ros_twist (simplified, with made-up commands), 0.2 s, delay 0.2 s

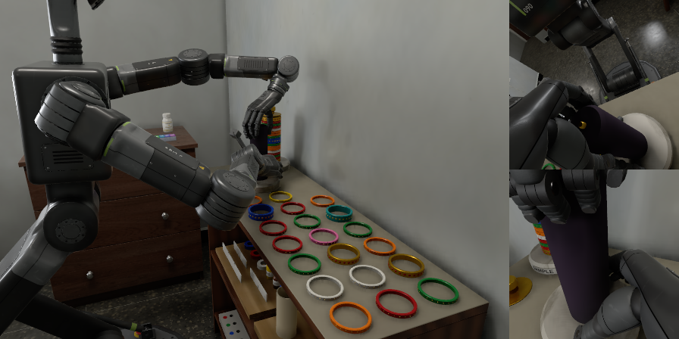R 525 109 45, -1 70 -72, 97 17 16, 96, tips 15 -13 121, 21 105 125, 4 105 125, -12 105 122, -28 103 103. L 528 118 185, 0 0 -100, 98 22 0, 64, tips 15 -9 124, 21 -87 126, 4 -87 126, -13 -80 122, -28 -83 109. Base. Camera 119 -982 475, 32 89 -34, 94 -34 -1

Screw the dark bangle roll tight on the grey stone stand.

right_twist: {linear: {x: 0.001, y: -0.002, z: 0.000}, angular: {x: 0.00, y: 0.00, z: 0.00}}
right_gripper: {position: 0.096}
right_thumb: {thumb_x: 0.000, thumb_y: 0.000, thumb_z: 0.000}
right_index: {index_x: 0.000, index_y: 0.000, index_z: 0.000}
right_middle: {middle_x: 0.000, middle_y: 0.000, middle_z: 0.000}
right_ring: {ring_x: 0.000, ring_y: 0.000, ring_z: 0.000}
right_little: {little_x: 0.000, little_y: 0.000, little_z: 0.000}
left_twist: {linear: {x: -0.004, y: -0.002, z: 0.000}, angular: {x: 0.00, y: 0.00, z: 0.65}}
left_gripper: {position: 0.067}
left_thumb: {thumb_x: 0.000, thumb_y: 0.000, thumb_z: 0.000}
left_index: {index_x: 0.000, index_y: 0.006, index_z: 0.000}
left_middle: {middle_x: 0.000, middle_y: 0.000, middle_z: 0.000}
left_ring: {ring_x: 0.000, ring_y: 0.000, ring_z: 0.000}
left_little: {little_x: -0.001, little_y: -0.007, little_z: 0.001}
cmd_vel: {linear: {x: 0.000, y: 0.000}, angular: {z: 0.00}}
